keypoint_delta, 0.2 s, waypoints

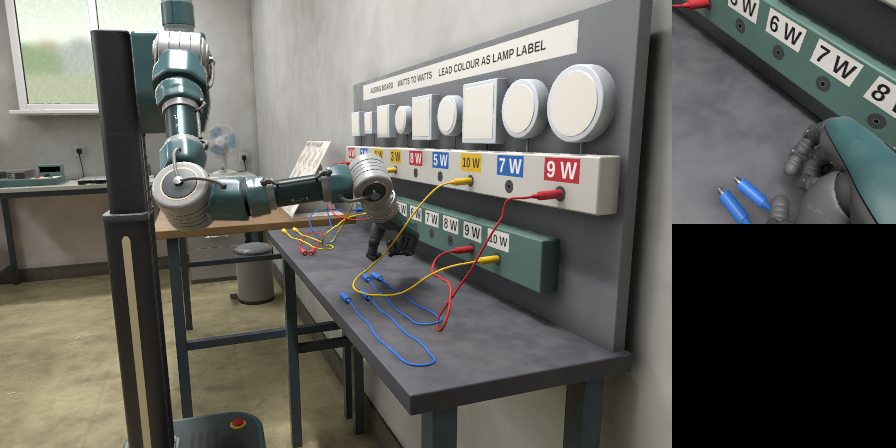R 93 256 992, -20 94 26, 79 0 61, 10, tips 17 29 107, 18 65 108, 6 44 74, -10 40 66, -22 39 59. Base. Camera 1085, 0 18 98, 100 3 0

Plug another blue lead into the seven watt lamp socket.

R500501501496501496503501502t499500500i500501500m500500499r500500500l500500500 B500500500
